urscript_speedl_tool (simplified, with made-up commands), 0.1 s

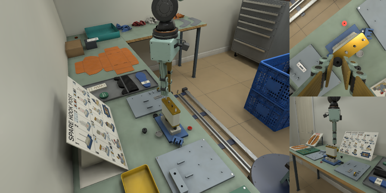R 58 453 631, 0 100 0, -41 0 -91, 23. Base. Camera 647, -5 61 79, 100 8 0

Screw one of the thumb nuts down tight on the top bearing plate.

speedl(in_tool([-0.001, 0.001, 0.029, 0.00, 0.00, 0.00]), a=5)
rq_move(255)
set_base([0.000, 0.000, 0.00])
